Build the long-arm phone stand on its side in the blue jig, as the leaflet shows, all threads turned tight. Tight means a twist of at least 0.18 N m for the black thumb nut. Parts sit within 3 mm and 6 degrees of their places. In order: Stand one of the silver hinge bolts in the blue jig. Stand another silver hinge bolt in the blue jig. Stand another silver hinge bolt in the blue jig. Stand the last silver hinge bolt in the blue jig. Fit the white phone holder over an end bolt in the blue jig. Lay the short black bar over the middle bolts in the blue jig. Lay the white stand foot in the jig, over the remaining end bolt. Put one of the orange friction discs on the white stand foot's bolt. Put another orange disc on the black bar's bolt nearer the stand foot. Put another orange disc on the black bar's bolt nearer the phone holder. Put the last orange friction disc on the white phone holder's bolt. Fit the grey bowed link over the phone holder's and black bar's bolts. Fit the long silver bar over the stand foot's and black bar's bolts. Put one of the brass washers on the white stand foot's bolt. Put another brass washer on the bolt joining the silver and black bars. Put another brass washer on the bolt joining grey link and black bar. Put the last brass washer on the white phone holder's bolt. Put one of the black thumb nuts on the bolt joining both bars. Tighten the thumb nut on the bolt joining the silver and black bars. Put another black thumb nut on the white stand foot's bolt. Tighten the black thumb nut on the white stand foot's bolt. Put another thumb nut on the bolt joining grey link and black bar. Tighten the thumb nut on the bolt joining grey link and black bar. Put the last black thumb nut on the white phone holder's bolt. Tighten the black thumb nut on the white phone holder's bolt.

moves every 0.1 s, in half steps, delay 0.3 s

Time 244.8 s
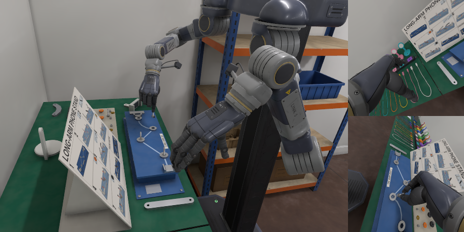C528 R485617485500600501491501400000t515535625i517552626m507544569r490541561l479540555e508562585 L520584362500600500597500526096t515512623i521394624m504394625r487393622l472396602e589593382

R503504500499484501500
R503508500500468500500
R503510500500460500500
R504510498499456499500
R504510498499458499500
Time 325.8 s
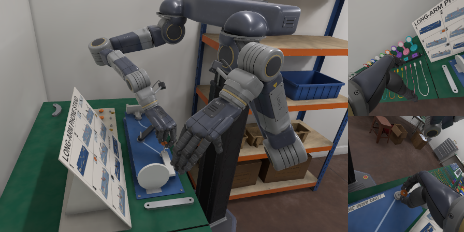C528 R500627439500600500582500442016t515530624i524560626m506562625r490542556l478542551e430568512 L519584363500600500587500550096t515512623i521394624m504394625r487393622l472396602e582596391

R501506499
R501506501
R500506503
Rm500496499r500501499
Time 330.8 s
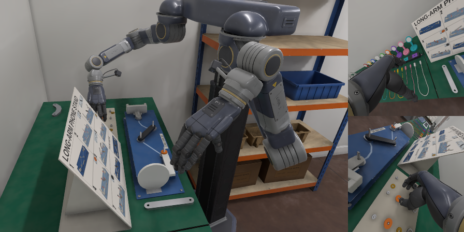C528 R427639499501600500527500404033t515523624i524571625m507571625r490540566l478539560e457568585 L519584364500600500587500550096t515512623i521394624m504394625r487393622l472396602e582596391

R500512500500500503500
R500526500
R501528499
R501524499
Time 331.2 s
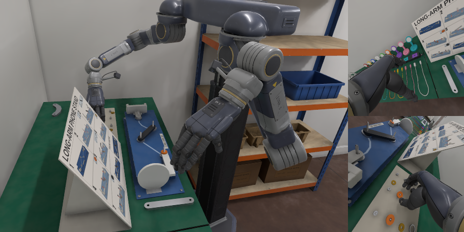C528 R426640500501600500525500403033t515523624i524571625m507571625r490540566l478539560e458568585 L519584363500600500587500550096t515512623i521394624m504394625r487393622l472396602e582596391

R501518501
R501512501
hold
R501500501
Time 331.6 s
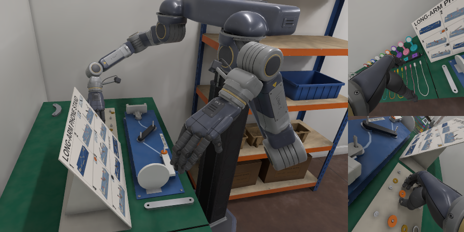C528 R425646499500600500525500403033t515523624i524571625m507571625r490540566l478539560e458572583 L519584363500600500587500550096t515512623i521394624m504394625r487393622l472396602e582596391

Rt500505500i500497500m500496500
Rt500506500i500496500
Rm500496500
Rt500505500i500496500m500496500
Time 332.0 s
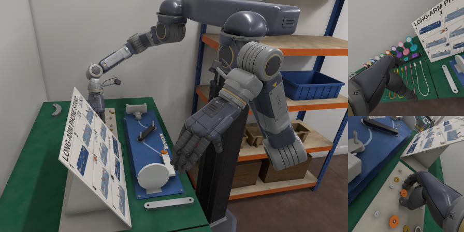C528 R425648499500600500525500403031t515524625i524570625m507570625r490540566l478539560e458572583 L519584363500600500587500550096t515512623i521394624m504394625r487393622l472396602e582596391

Rt500504500i500496500m500496500
Rt500502500i500496500m500496500
Rt500499499i500496500m500495500
Rt500502499i499500500m499500500
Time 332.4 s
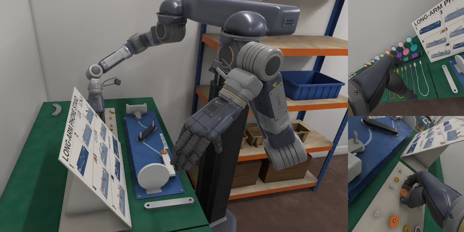C528 R425647499500600500525500403020t515530625i524565625m507565625r490540566l478539560e458572583 L519584363500600500587500550096t515512623i521394624m504394625r487393622l472396602e582596391

Rt500507498i499499499m500499499r500500499l501500499
Rt501512497i499498499m500498498r500500497l501500497
Rt501510498
Rr500500497l501500497
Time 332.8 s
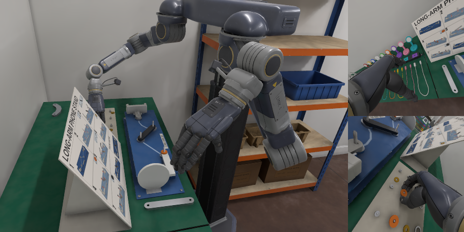C528 R425647499500600500525500403019t515530624i524564625m506563625r490541566l479539560e458572583 L519584363500600500587500550096t515512623i521394624m504394625r487393622l472396602e582596391

Rt500506499m500498500r500500497l500500497
Rr500500497
Rr500500497l500500498
R503496500r500501498l500501498
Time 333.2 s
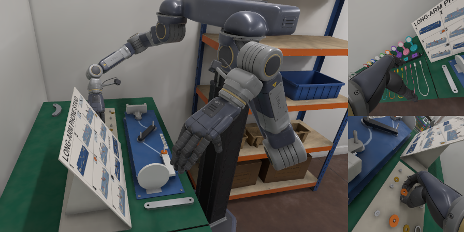C528 R425647500500600500525500403017t515531624i524564625m506563625r490540562l479539556e458572583 L519584364500600500587500550096t515512623i521394624m504394625r487393622l472396602e582596391

R503484500
R504466498499498501500
R511444494499490501500
R520430486500480500500
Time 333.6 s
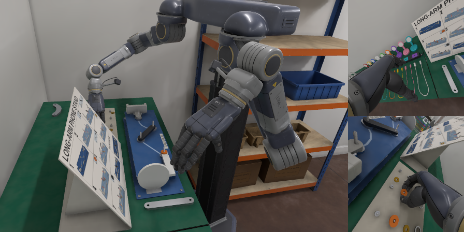C528 R425646499500600500525500403017t515531624i524563625m507563625r490541559l479540553e458571584 L519584364500600500587500550096t515512623i521394624m504394625r487393622l472396602e582596391

R542430468501474499500e473468492
R561436453501472499500e469478483
R575450444500470500500e462480474
R582464439500470500500e455486463
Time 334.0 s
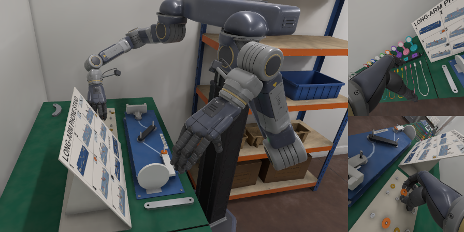C528 R429634497499600500535500406017t515531624i524564625m507563625r490541559l479540553e456566584 L519584364500600500587500550096t515512623i521394624m504394625r487393622l472396602e582596391

R584474436500470500500
R584484436500470500500
R587492436499470499500
R586496437499470499500
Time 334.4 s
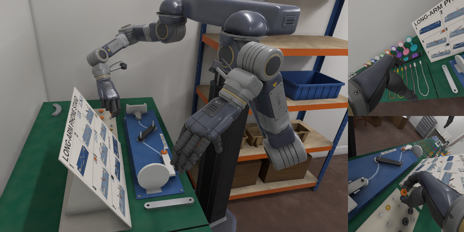C528 R448624482500600500558501419017t515531624i524564625m507563625r490541559l479540553e445561576 L519584363500600500587500550096t515512623i521394624m504394625r487393622l472396602e582596391

R579502442499474499500
R569508447500476500500
R554510460500482500500e478520432
R537510474499488499500
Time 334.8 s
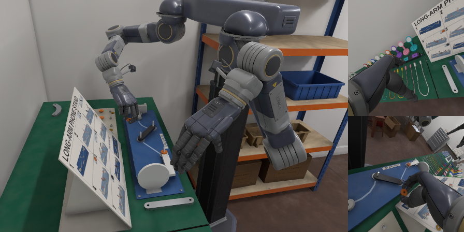C528 R467623468500600500575500434017t515531624i524564625m507563625r490541559l479540553e433562558 L519584363500600500587500550096t515512623i521394624m504394625r487393622l472396602e582596391

R518506489499494499500
R506502500
hold
hold
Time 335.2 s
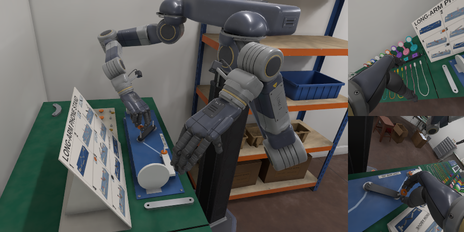C528 R475625461500600500581500442017t515531624i524564625m507563625r490541559l479540553e430565547 L519584363500600500587500550096t515512623i521394624m504394625r487393622l472396602e582596391

hold
hold
R500504503
R497510506
R497512506
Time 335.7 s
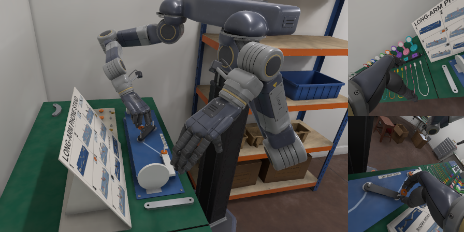C528 R475625461500600500581500442017t515531624i524564625m507563625r490541559l479540553e430565547 L519584363500600500587500550096t515512623i521394624m504394625r487393622l472396602e582596391

R499510504
R500510503
R501510499
R503508497
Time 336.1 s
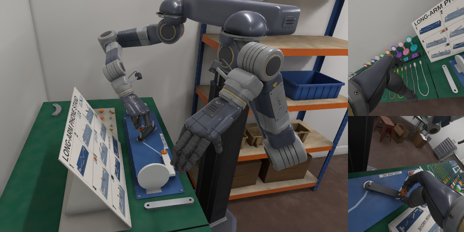C528 R475627462500600500582500442017t515531624i524564625m507563625r490541559l479540553e430566547 L519584363500600500587500550096t515512623i521394624m504394625r487393622l472396602e582596391

R503506497t502506499i500498500m499497499r499501499
R500506500
R500506503
Rt500505499
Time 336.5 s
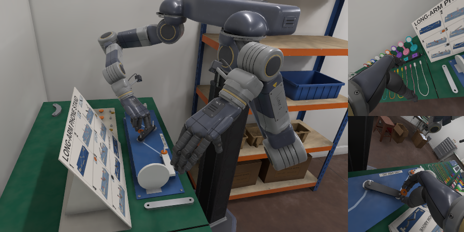C528 R475629461501600500581500442017t515531624i524564625m506563625r490541559l479540553e431567547 L519584363500600500587500550096t515512623i521394624m504394625r487393622l472396602e582596391

hold
hold
R501508501
R501516501
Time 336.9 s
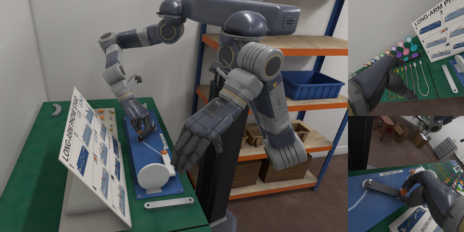C528 R475630461500600500581500442017t516532625i524565626m506563625r490542558l479540553e431567547 L519584363500600500587500550096t515512623i521394624m504394625r487393622l472396602e582596391

R501518501
R501514501t499504499m500499499
Rt500501500i500499500
Rt500499500i500501500m500501500
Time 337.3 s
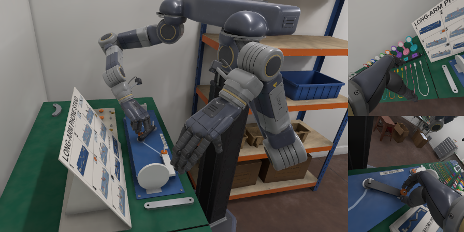C528 R475633461500600500581500442017t516531625i524564626m506563625r490542558l479540553e431569546 L519584363500600500587500550096t515512623i521394624m504394625r487393622l472396602e582596391

Rt500498500i500502500m500502500
Rt500497500i500504500m500504501
Rt500496500i500505500m500505500
R500500503t500495500i500503500r500500502l500499502
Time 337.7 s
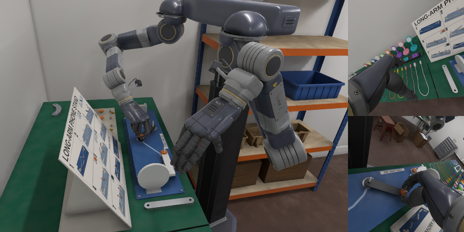C528 R475634461500600500581500442019t516530625i524565626m506563625r490542558l479540553e431569546 L519584363500600500587500550096t515512623i521394624m504394625r487393622l472396602e582596391

Rl500499504
Rr501497504
Rm501500500r500498504l500500503
hold
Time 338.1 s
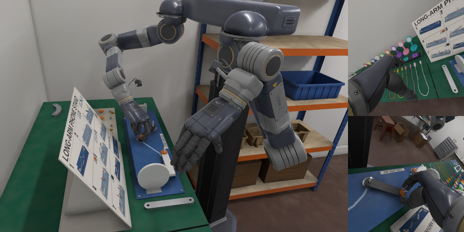C528 R475634461500600500581500442029t515525625i524570626m506569625r490542560l478539555e431569546 L519584363500600500587500550096t515512623i521394624m504394625r487393622l472396602e582596391

Rr500500502l501500502
Rr500500502
hold
Rl500500501
R501496501r500501501
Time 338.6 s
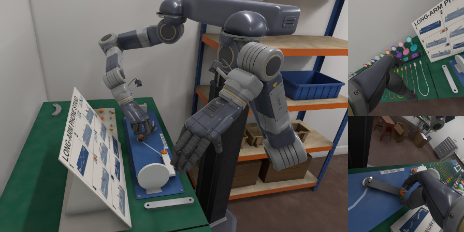C528 R475634461500600500581500442030t515524625i524570626m507569625r490540565l479539559e431569546 L519584363500600500587500550096t515512623i521394624m504394625r487393622l472396602e582596391

R500478503
R497458506
R480448522500506500500
R461448543500512500500t500498499i500501499m500502500
R444462563500516500500
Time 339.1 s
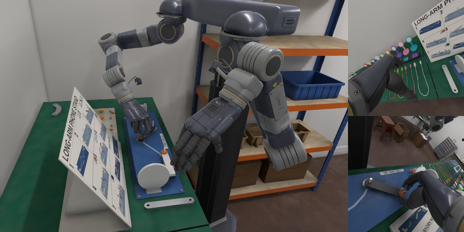C528 R474629461500600500581500442030t515524625i524570626m507569625r490540566l478539560e431567547 L519584363500600500587500550096t515512623i521394624m504394625r487393622l472396602e582596391

R432478576500518500500t500499500i500501500e545484597
R427490582500520500500e558494595
R427500582500520500500
R426506579500518500500
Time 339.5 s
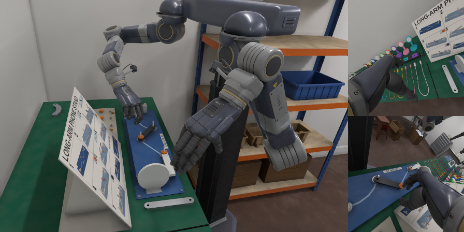C528 R462621474500600500574500433033t515523624i524570625m507570625r490540566l478539560e437561565 L519584363500600500587500550096t515512623i521394624m504394625r487393622l472396602e582596391

R428512578501518501500
R428518578501520501500
R428524578501520499500
R432532576501518499500e537514525
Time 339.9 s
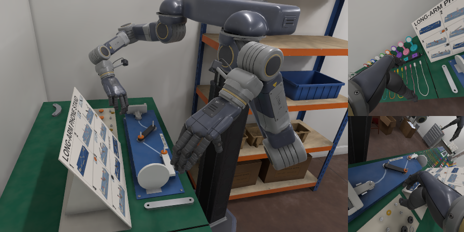C528 R446622492500600499563499423033t515523625i524571625m507571625r490540566l478539560e450559582 L519584363500600500587500550096t515512623i521394624m504394625r487393622l472396602e582596391

R435540573501518501500e531518517
R441546563501518501500e522520509
R453550552501516501500
R468546536501512501500
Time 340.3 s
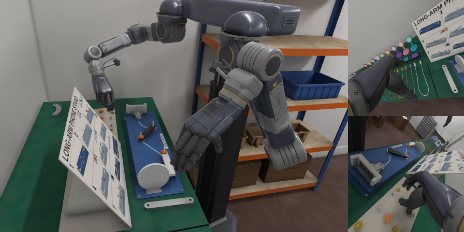C528 R431628506501600500553499415033t515523625i524571625m507571625r490540566l478539560e457561587 L519584364500600500587500550096t515512623i521394624m504394625r487393622l472396602e582596391

R480536522500508500500
R492520512
hold
hold
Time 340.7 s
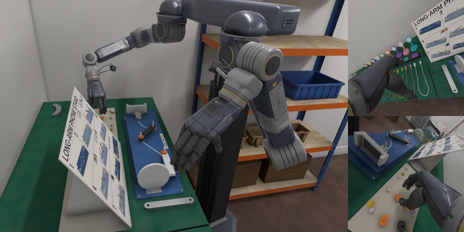C528 R421639517501600500542499409033t515523625i524571625m507571625r490540566l478539560e461566588 L519584364500600500587500550096t515512623i521394624m504394625r487393622l472396602e582596391

hold
R501512499500502503500
R500524500
R500526500
R501524499
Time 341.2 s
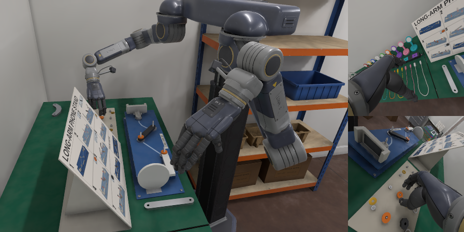C528 R421640517501600500542500409033t515523625i524571625m507571625r490540566l478539560e461567588 L519584364500600500587500550096t515512623i521394624m504394625r487393622l472396602e582596391

R503518500
R501512501
hold
hold
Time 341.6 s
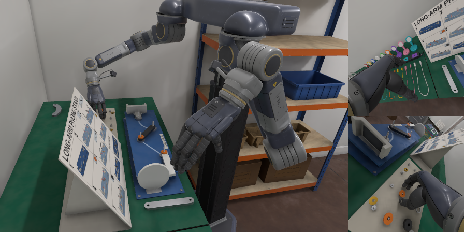C528 R421646517500600500541500409033t515523625i524571625m507571625r490540566l478539560e461570587 L519584364500600500587500550096t515512623i521394624m504394625r487393622l472396602e582596391

Rt500505500i500495500m500496500
Rt500506500m500495500
Rt500506500i500494500
Rt500505500i500494500m500495500
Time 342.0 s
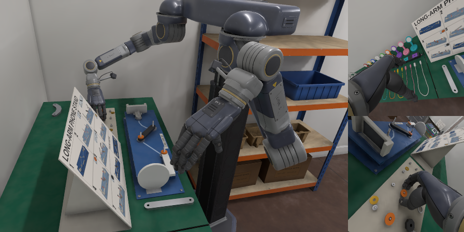C528 R421647517500600500541500409033t515523625i524571625m507571625r490540566l478539560e461570586 L519584364500600500587500550096t515512623i521394624m504394625r487393622l472396602e582596391

Rt500505500i500494500m500495500
Rt500502500i500494500m500495500
Rt500500499i499500499m500495500
Rt500506498i499497499m500499499
